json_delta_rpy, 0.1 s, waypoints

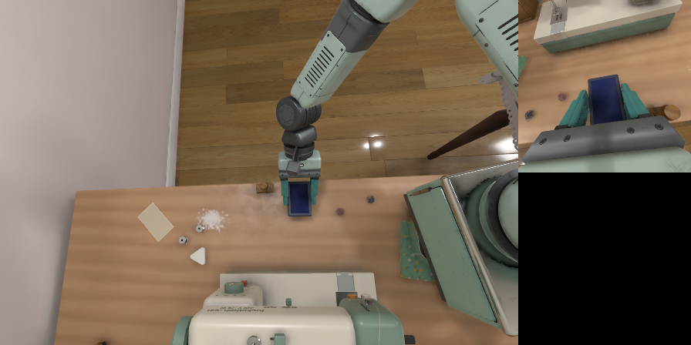R 338 -170 55, 15 73 -67, 98 -21 0, 59. Camera 386 -92 710, 6 -25 -97, -97 22 -11

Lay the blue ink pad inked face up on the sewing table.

{"arm": {"position": {"x": 18.5, "y": 7.6, "z": -0.3}, "rotation": {"roll": 0.0, "pitch": 0.0, "yaw": -13.2}, "grip": 0.52}}
